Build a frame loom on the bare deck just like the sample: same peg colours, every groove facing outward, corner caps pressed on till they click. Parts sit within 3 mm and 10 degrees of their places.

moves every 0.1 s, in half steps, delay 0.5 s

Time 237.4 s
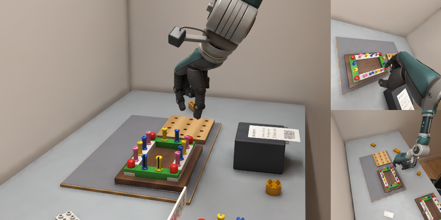C519 R513568459500600500450500587025t515519625i515574626m506543574r490540566l479539559e571460467

hold
hold
hold
hold
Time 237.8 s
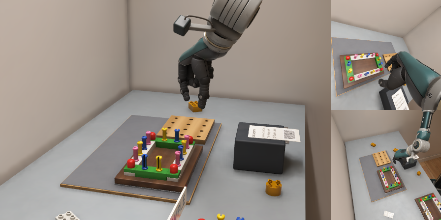C519 R515565461500600500450500587025t515519625i515574626m506543574r490540566l479539559e578460472

hold
hold
hold
hold
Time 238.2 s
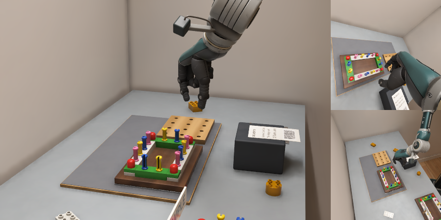C519 R515565461500600500450500587025t515519625i515574626m506543574r490540566l479539559e578460472

hold
hold
hold
hold
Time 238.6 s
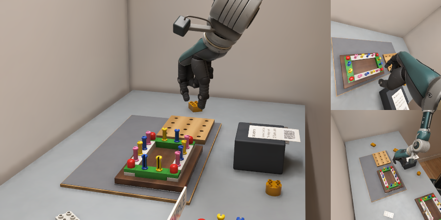C519 R515565461500600500450500587025t515519625i515574626m506543574r490540566l479539559e578460472

done
